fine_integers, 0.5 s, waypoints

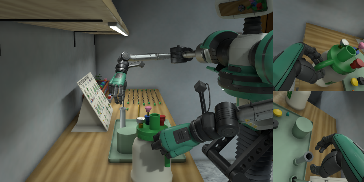R 489 -325 184, -2 -1 -100, 43 90 -2, 42, tips 16 18 124, 24 75 125, 6 75 125, -10 40 66, -21 39 60. L 413 194 179, -7 -81 -58, -98 -4 17, 21, tips 15 -29 124, 24 -64 125, 6 -65 126, -10 -40 66, -22 -39 59. Base. Camera 622 859 474, -17 -96 -20, -98 17 1
48948,-32503,18421,-6889,-30486,234,4159,1550,1825,12414,2370,7489,12528,629,7479,12494,-968,4032,6593,-2135,3884,5967,41286,19430,17893,17118,-15063,7034,2054,1506,-2900,12444,2387,-6446,12543,597,-6461,12550,-994,-3997,6578,-2151,-3912,5948,0,0,0

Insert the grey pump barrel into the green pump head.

48256,-31595,14701,-6929,-30649,140,4163,1536,1838,12415,2413,7477,12529,633,7474,12498,-973,4047,6563,-2082,3893,5903,41088,19502,17995,16820,-15332,6854,2039,1444,-2941,12445,2386,-6476,12543,550,-6447,12550,-1000,-3995,6544,-2072,-3865,5961,2,11,1
